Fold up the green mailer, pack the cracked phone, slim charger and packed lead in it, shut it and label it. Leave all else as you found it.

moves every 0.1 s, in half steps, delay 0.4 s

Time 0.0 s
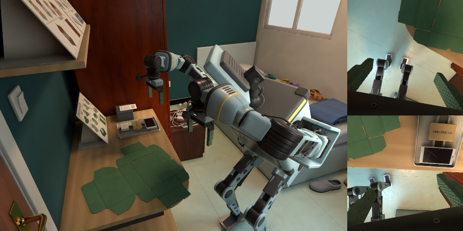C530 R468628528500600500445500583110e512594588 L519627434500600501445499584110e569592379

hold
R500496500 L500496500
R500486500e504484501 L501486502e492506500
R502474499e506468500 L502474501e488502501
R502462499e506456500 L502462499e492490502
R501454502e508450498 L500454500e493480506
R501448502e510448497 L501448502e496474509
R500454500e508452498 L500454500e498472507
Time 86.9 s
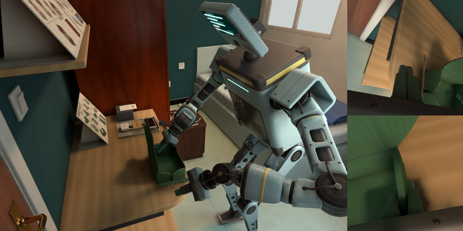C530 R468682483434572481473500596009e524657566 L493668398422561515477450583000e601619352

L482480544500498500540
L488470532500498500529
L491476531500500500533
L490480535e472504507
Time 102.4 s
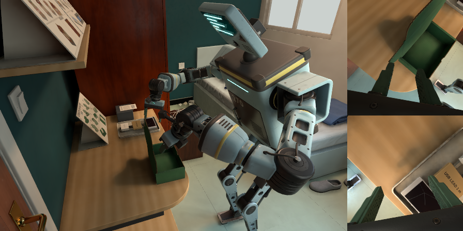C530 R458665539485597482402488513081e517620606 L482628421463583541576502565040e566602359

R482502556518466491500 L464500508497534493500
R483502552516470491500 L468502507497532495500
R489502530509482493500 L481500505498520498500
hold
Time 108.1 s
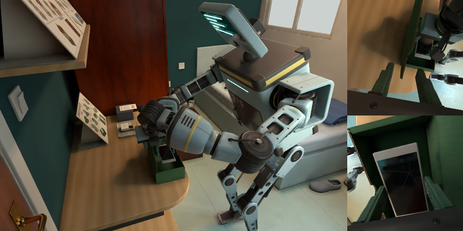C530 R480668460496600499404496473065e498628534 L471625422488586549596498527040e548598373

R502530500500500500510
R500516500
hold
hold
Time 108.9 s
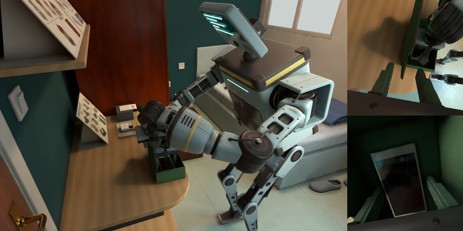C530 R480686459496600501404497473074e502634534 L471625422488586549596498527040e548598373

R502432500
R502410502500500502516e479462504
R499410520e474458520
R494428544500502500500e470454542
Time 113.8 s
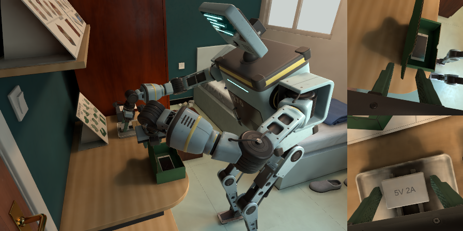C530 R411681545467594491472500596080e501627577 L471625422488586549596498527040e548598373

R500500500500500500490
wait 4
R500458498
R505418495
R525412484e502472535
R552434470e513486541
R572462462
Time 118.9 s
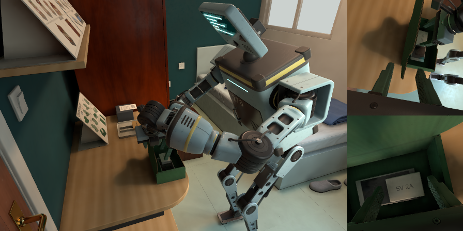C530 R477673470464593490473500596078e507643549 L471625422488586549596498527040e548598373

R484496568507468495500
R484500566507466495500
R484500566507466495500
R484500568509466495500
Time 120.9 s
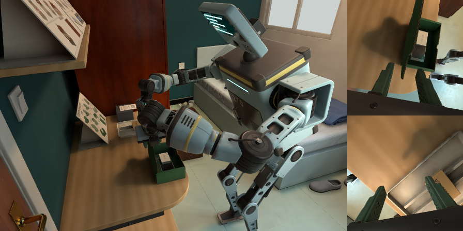C530 R449662532492599491402494518071e506619593 L471625422488586549596498527040e548598373

R451508548509466495500
R453506547509468497500
R473504528506480499500
R492502511
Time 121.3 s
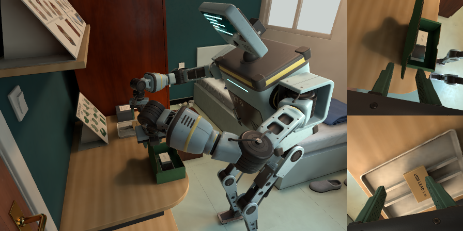C530 R439664543497600495400497491071e503617591 L471625422488586549596498527040e548598373

hold
R500500500
R500506498
R500532498500498500500
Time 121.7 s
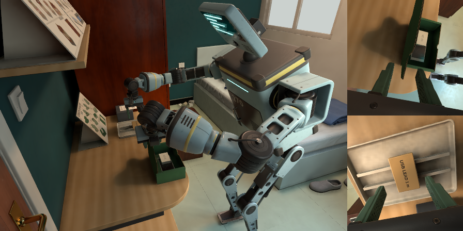C530 R431665551500600500404500473071e500614586 L471625422488586549596498527040e548598373

R501560496500496500500
R500562498
R500550500
R500538498
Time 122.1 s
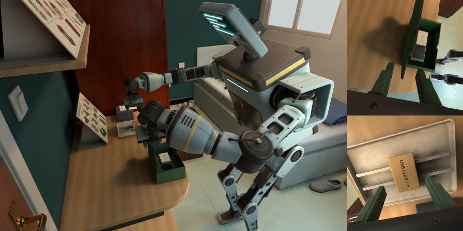C530 R431668551500600500404500473071e500615586 L471625422488586549596498527040e548598373

R500530500
R500516500
hold
R500500500
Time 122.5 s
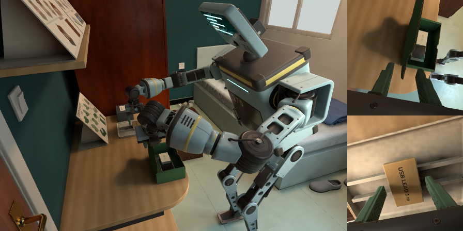C530 R431679551500600500404500471071e501619584 L471625422488586549596498527040e548598373

R500500502500500500460
R500500500500500500460
R500500500500500500460
R500500500500500500460
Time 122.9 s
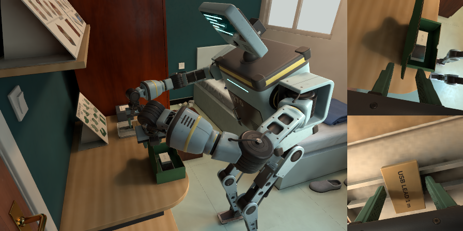C530 R431682550500600500404500471071e501621583 L471625422488586549596498527040e548598373

R500500500500500500490
R500500500500500500490
R500500500500500500490
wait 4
R500454498e496476513
R505412493
R525408472
R550434448
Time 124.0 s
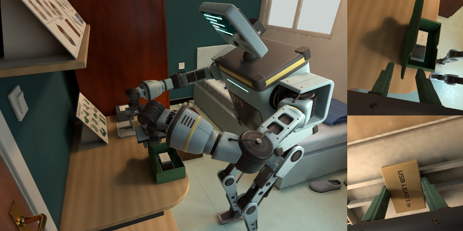C530 R431682550500600500404500471055e501621583 L471625422488586549596498527040e548598373

R565466432498500500500
R572488425
R575498422
R573500419500502500500
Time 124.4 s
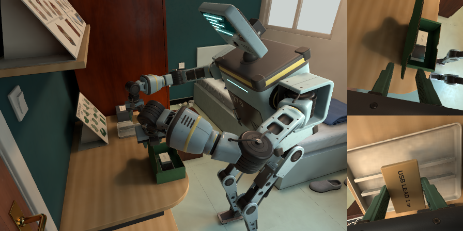C530 R434668548499600500404499472055e500615587 L471625422488586549596498527040e548598373

R572502415500502502500
R566500412e491514468
R557502408
R549502403498500500500
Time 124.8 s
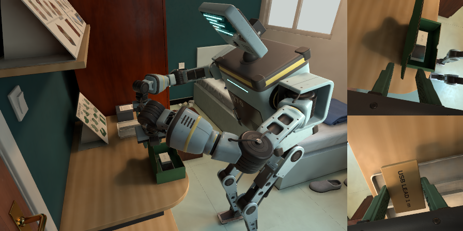C530 R449663532499600500404499472055e502618588 L471625422488586549596498527040e548598373

R542506400
R532504396498500502500
R528504395
R530506396
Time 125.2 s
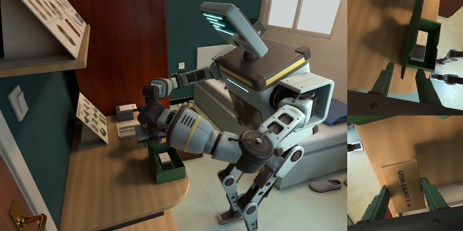C530 R463663513497600500404497472055e500621581 L471625422488586549596498527040e548598373

R530506396
R530506396
R530504396
R530504396500500502500
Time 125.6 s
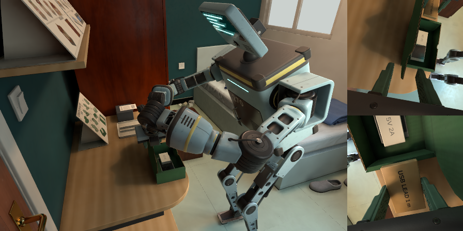C530 R471665491497600499404497473055e497625564 L471625422488586549596498527040e548598373

R530504396
R527506403e513486411
R516504442
R505500481
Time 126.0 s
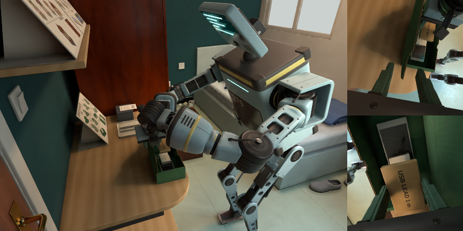C530 R478666468497600499404497473055e496627543 L471625422488586549596498527040e548598373

hold
hold
R500538500
R500572498502500500500
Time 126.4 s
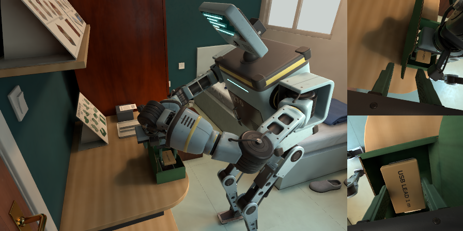C530 R484667449496600500404496473055e499624525 L471625422488586549596498527040e548598373

R502574498
R500554500
R500536502
R500526500500500500510
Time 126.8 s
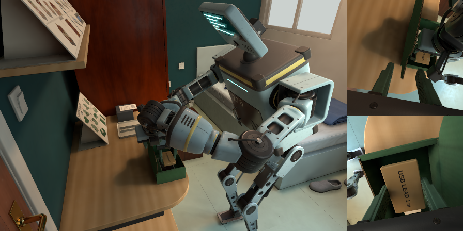C530 R484670449496600499404496473055e500626525 L471625422488586549596498527040e548598373

R500514500
hold
R502506500
hold
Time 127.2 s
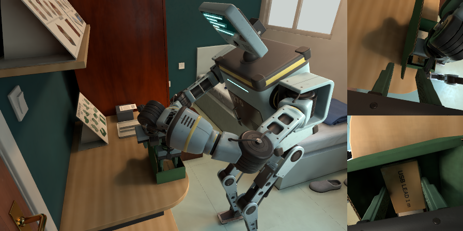C530 R484683449496600500404496473055e503631524 L471625422488586549596498527040e548598373

hold
R502486500
R502462500
R500430500
R503410505500502500460
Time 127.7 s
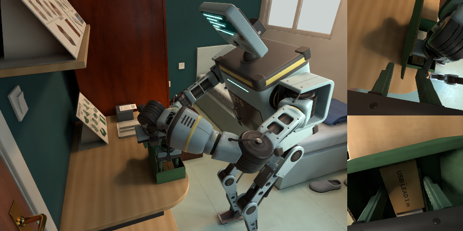C530 R483684449496600500404496473064e503631524 L471625422488586549596498527040e548598373

R501408520500502500460e475460518
R495422540498500500460e466454541
R488450557490500496460e469474574
R484476566479500492469e483504599
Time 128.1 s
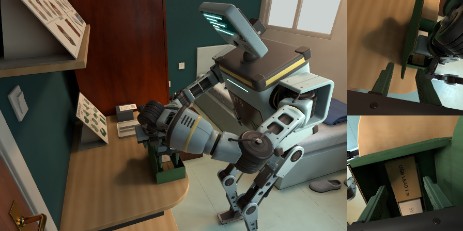C530 R484673449496600500404496473065e501629524 L471625422488586549596498527040e548598373

R484490568470500489500
R485490562466498488500
R485492560466498488500
R484490558464500488500
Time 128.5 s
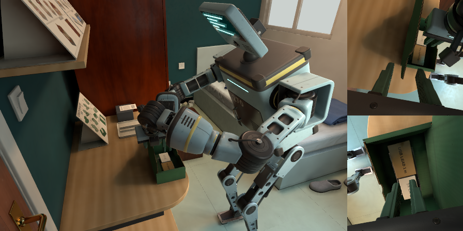C530 R483659459497600494404496474009e495621533 L471626422488586549596498527040e548598373

R483490560464500488500e536532596
R485490560465500490500
R483490560465500490500
R480488557464500488500 L500504502500500500496
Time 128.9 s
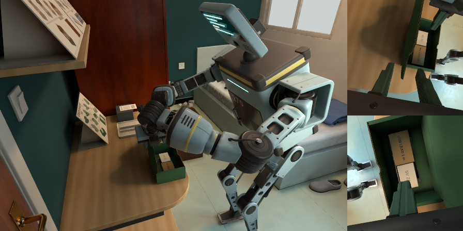C530 R479657474507594466404498474000e498628563 L471625422488586549596498527040e548598373

R472488556464500488500 L503526517
R464490553466500488500 L505550531e499520504
R458490545465500490500 L500562536
R448490540463500490500 L497562538
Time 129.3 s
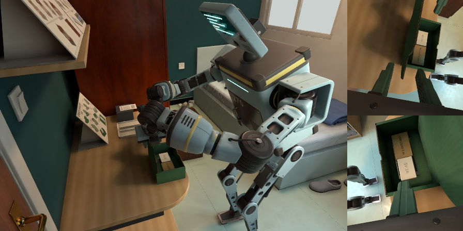C530 R475654485514582445404499474000e504632577 L471625422488586549596498527039e548598373

R445492537466500488500 L495562538
R440492532469500491500 L492558533498500502500
R424494515483500495500 L495536519
R414496491 L499512506500500500464
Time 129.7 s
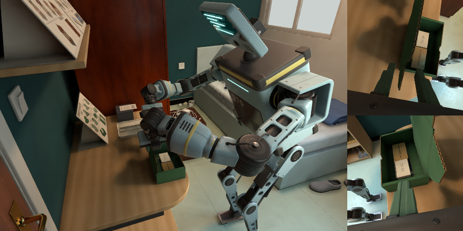C530 R467652496520563425404500474000e511634588 L471636429488586549596498527036e548602374

R443498452500500500500
R483502422
R502502441
hold
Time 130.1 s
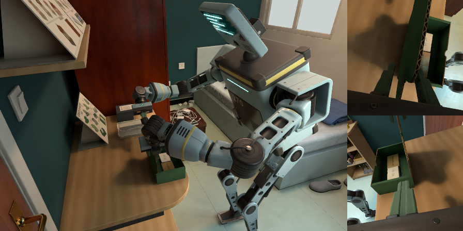C530 R452650501524547415404501473000e509635583 L470646435488587548596499527036e546608378

R500500500
hold
hold
hold
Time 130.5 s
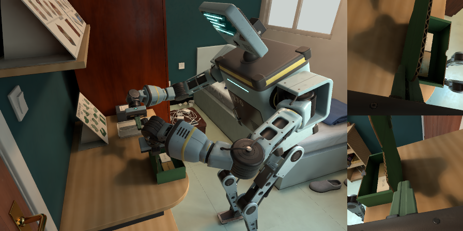C530 R447650490524547415404501473000e503633571 L470646434488587548596498527003e546608378

hold
R509498495500500498526
R518496491500500498540
R524498490500500498540
R528500489500500500540
R532500479500500500535
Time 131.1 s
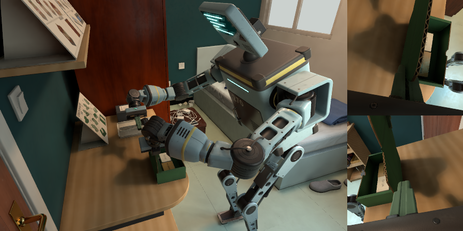C530 R447650490524547415404501473000e503633571 L470646434488587548596498527003e546608378

R532498469500498500523
R527498460
R522498455500500500492e498506487
R515500452e495502483
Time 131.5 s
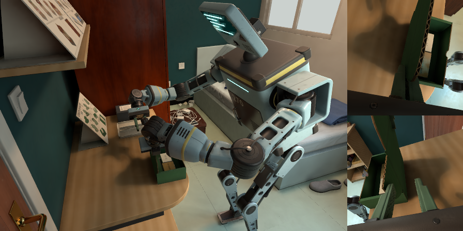C530 R452649488524547415404502474043e505635573 L470646434489587548596498526003e546608378

R510500453498502500464
R512498457
R517500460500500500460
R507500473500500500469
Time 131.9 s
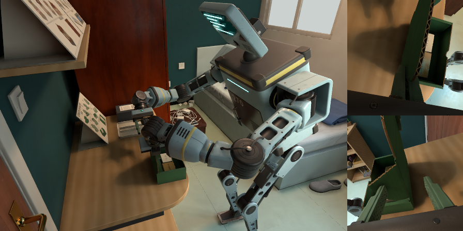C530 R458649481525548416404502473065e506637572 L470646434488587548596498527003e546608378

R496500487
R495500493
R497500495
hold
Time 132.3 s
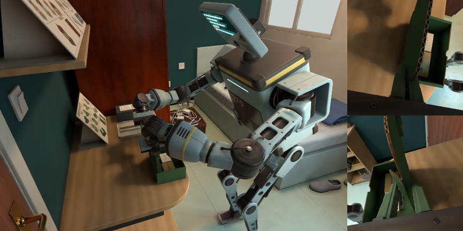C530 R461649472525547415404502473016e505638567 L470646434488587548596498527003e546608378

hold
L501500506502502500519
hold
L499500504
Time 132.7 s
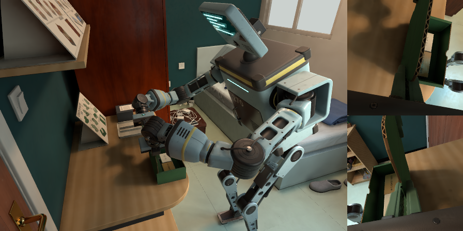C530 R460649471526547416404502472006e505638566 L470646434488587548596498527003e546608377

hold
L502480488
L507444469
L504440442500500500478e513464474
L493472413e514474476
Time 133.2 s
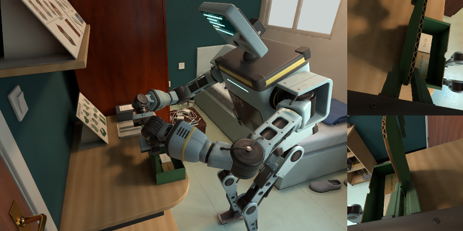C530 R460649470525547415404502473006e505638566 L470646434488587549596498527022e546608378

L486518418
L487556457
L506560501
L532534526
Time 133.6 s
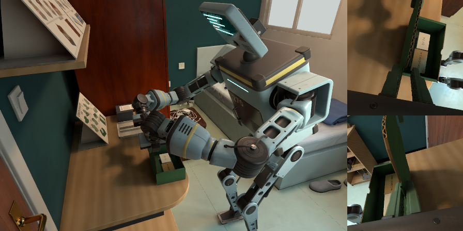C530 R460649470525547415404502473006e505638566 L471637428488587549596498527016e548604374

L549508535
L552500541
L540500548500500500500
L526500551e500500500
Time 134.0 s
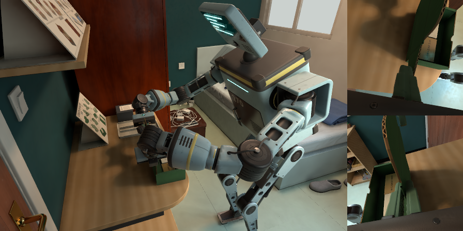C530 R460649470525547415404502473006e505638566 L469645418489586549596498526000e550607373

R502500500497506508500 L520504546499500504500e502500498
R512500502494506521500 L522508534497502516500
R522502504493502531500 L524514523494502523500
R526504504490500533500 L526514513493500527500
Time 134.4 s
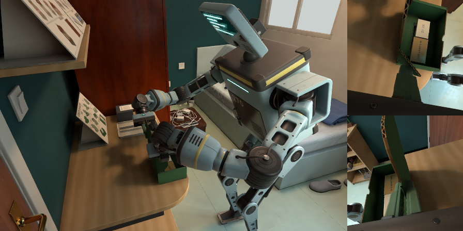C530 R461649470527547416404502471007e505638565 L479646426487587548596499527000e555609369

R526506504490500535500 L525516508495500528500
R526506504490500535500 L525518506496500526500
R524508504490500533500 L523520508494500525500
R523510506490500533500 L521522508493500527500
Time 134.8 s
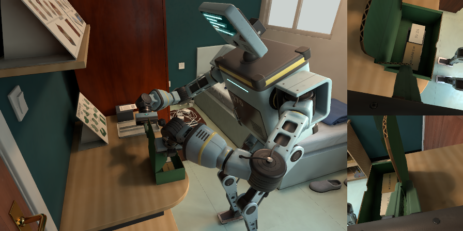C530 R463649471518547414404488473006e508641570 L484648433479587545596509526000e558611366

R523514506490500533500 L521524508493502527500
R521516506490500535500 L519526505494502525500
R519516505490500535500 L517526505496500526500
R519518505490500533500 L515528505496500526500
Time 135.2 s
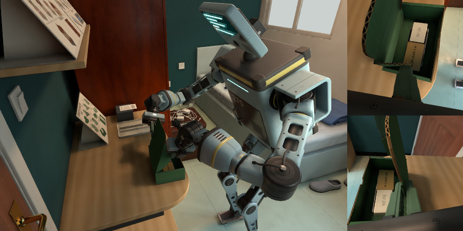C530 R468651473507544410411462475006e515645577 L489652435461583540592530526000e567614362

R518520503490500533500 L513528504493500527500
R518520503492500533500 L511528504493500527500
R511518504494502525500 L507506493495502519500
R506510503496502511500 L503464470
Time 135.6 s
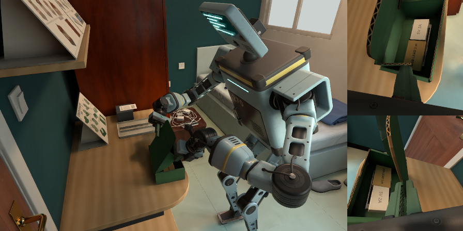C530 R473654474496537407424439478006e523650583 L493657436445575536584549524000e575619359

L494430466499500504500e508450475
R500504498 L484418487e484452487
L482426521
L488442555
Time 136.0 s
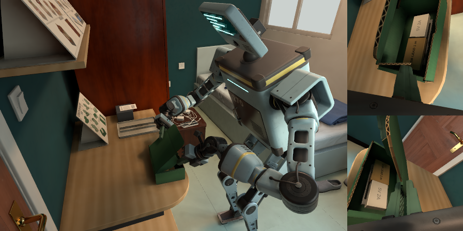C530 R476657475488530405440422483006e531654586 L496662436433566533574565520000e582625359

L497458577
L503470586
L503480590
L500488591
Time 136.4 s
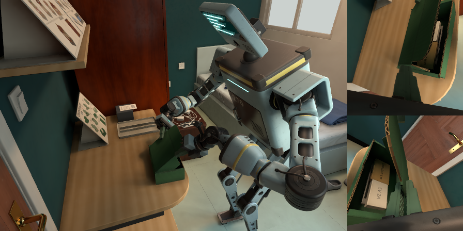C530 R477657475488529405441421483006e532654586 L494646434431565533572566520000e579616356

L494498590e427512569
Re497496504 L492506594
L492506570
L496504532
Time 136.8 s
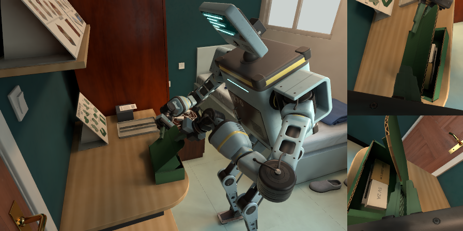C530 R477657475488529405441421483006e532654586 L493639452432565533572566520000e563619366

L501502506
hold
R498502502500500500500
hold
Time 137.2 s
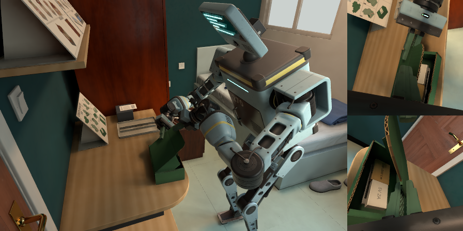C530 R477657475488529405441421483006e531653587 L492639470432565533573566520000e549622381

hold
L502506498
L507514497
L518530501
L528542505
L522552504
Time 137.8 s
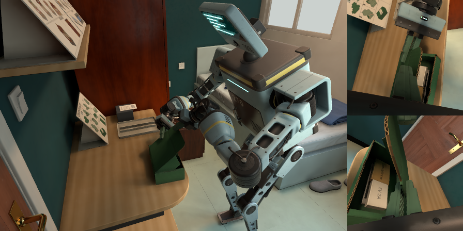C530 R477657475488529405441421483006e531653587 L492639471432565533573566520000e549622381

L510558502
R494492499 L494558497
L483554495
L475542494
